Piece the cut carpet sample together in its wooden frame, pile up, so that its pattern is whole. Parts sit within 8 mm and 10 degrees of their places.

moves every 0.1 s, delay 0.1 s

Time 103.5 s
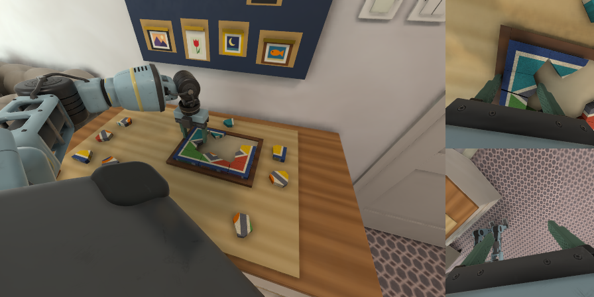C545 R623540197499600501572501431110e588497129 L475614374500600500594500467072e407550337 E543546

L499483500500501500497
L492481500500504500500
L482484501500509500497
L468490502500516501500
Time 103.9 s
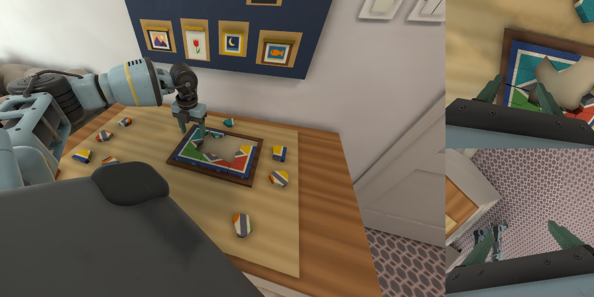C545 R623540197499600501572501431110e588497129 L472607375500600500593500463066e406549337 E543546

L456496503500523501500
L445500504500529500500
L438501504500533500500
L434501504500534500500
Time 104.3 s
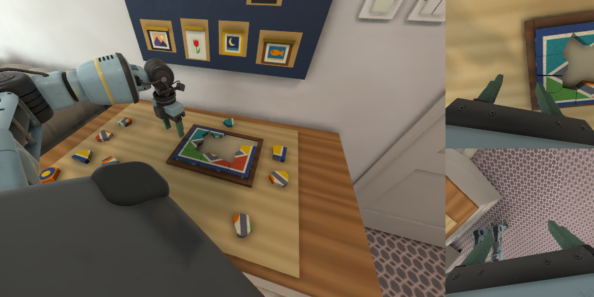C545 R623540197499600501572501431110e588497129 L452606376500600500574500432066e394545330 E543546

L434500504500535501500
L434500504500535501500e474489472
L434500504500535501500e479493475
L435500505500535500500e482494476
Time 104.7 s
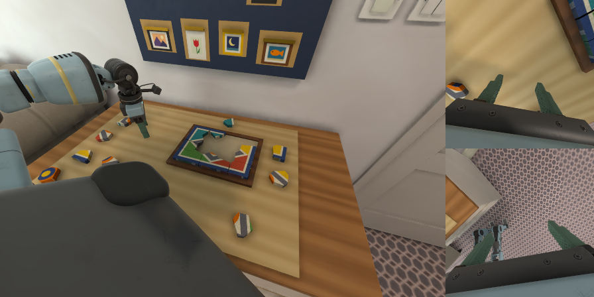C545 R623540197499600501572501431110e588497129 L424606378500600500531500405066e381539317 E543546

L435501504500535500500e486493480
L435502504500535501500e489495483
L438504504500533501500e492499487
L449505503500528500500e495499491
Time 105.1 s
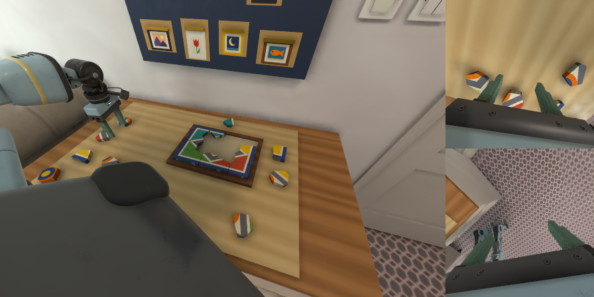C545 R623540197499600501572501431110e588497129 L396606380500600500481500402066e374537308 E543546

L461506502500521500500e498499497
L475506502500514501500
L487505501501508501500
L496503500
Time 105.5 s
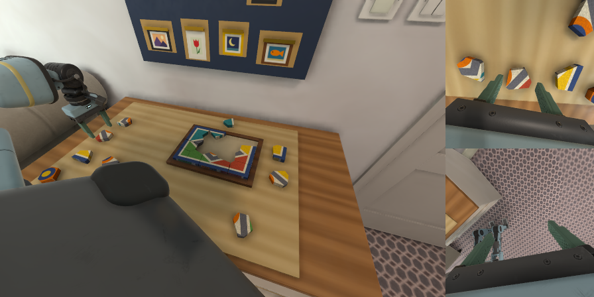C545 R623540197499600501572501431110e588497129 L381609381500600500455500411066e373537306 E543546

hold
hold
L500508501
L500515501500500500497
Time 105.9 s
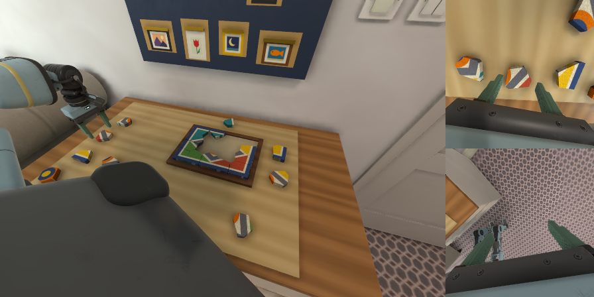C545 R623540197499600501572501431110e588497129 L381609381500600500454500411066e373537306 E543546

L500517501
L500515500
L500509500
L500503500500499500497
